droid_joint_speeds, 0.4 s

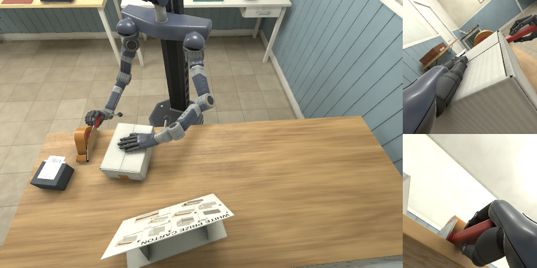R joints 53 25 -63 58 7 65 20, 604 -227 811, 94 33 11, -11 -4 99, 16, tips 15 30 123, 20 61 126, 3 61 126, -13 54 122, -27 55 110. L joints 28 66 -49 51 100 -65 -61, 668 102 846, 20 -43 -88, -39 79 -47, 29, tips 50 -105 74, 27 -146 94, 4 -153 102, -18 -145 97, -40 -124 84. Torso joints 410. Base. Camera 1057 523 1745, -53 -13 -84, -29 96 3

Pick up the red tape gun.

[0.01, 0.02, -0.05, -0.03, 0.05, 0.02, -0.03, 0.99, 0.000, 0.000, 0.000, 0.000, 0.000, 0.000, 0.000, 0.000, 0.000, 0.000, 0.000, 0.000, 0.000, 0.000, 0.000, 0.00, -0.03, -0.01, -0.02, 0.01, 0.02, -0.05, 0.70, 0.000, 0.000, 0.000, 0.000, 0.000, 0.000, 0.000, 0.000, 0.000, 0.000, 0.000, 0.000, 0.000, 0.000, 0.000, 0.019, 0.000, 0.000, 0.000]
